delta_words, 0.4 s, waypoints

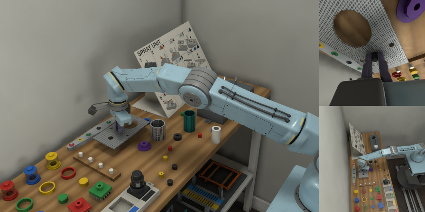R -186 750 1057, -9 100 -3, 47 1 -88, 13. Base. Camera 807, -2 53 85, 100 4 0

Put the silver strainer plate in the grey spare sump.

R right 115 up 82 away 29 tipaway 0 close 13 B500500500
